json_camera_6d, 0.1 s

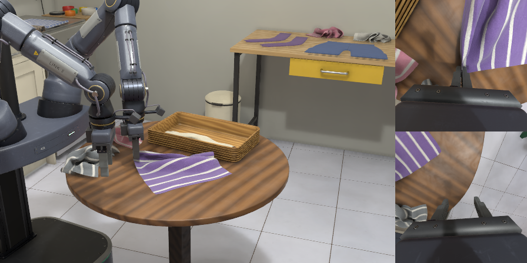R -250 95 1336, 0 92 39, 3 39 -92, 62. L -204 76 1611, 0 92 39, 21 38 -90, 2. Camera 731, 0 -92 -39
{"right": {"position": [-0.250, 0.095, 1.336], "rotation": [0.999, -0.014, 0.029, 0.032, 0.388, -0.921], "gripper": 0.062}, "left": {"position": [-0.204, 0.076, 1.611], "rotation": [0.977, -0.083, 0.195, 0.212, 0.381, -0.900], "gripper": 0.002}}

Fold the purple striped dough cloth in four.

{"right": {"position": [-0.244, 0.097, 1.335], "rotation": [0.999, -0.021, 0.049, 0.053, 0.389, -0.920], "gripper": 0.062}, "left": {"position": [-0.210, 0.076, 1.612], "rotation": [0.975, -0.087, 0.206, 0.223, 0.379, -0.898], "gripper": 0.000}}
